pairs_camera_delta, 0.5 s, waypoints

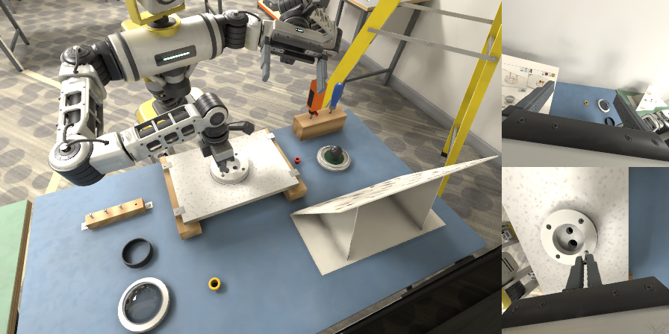R -84 -4 755, 2 59 81, 43 72 -54, 8. L 88 -175 527, -6 94 -32, -96 -14 -24, 110. Base. Camera 705, 1 -64 -77

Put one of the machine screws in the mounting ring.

R: position x=+0 y=+5 z=+6 grip=-8 | base forward=+0 left=+0 turn_left=+0.0
